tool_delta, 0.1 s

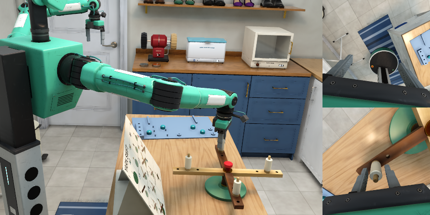R 291 687 1331, 0 100 0, -42 0 -91, 40. L -378 387 2016, 0 100 0, 80 0 -60, 110. Base. Camera 818, 1 37 93, 100 -4 0

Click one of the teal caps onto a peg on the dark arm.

R500498471500500500500 L500500500 B500500500
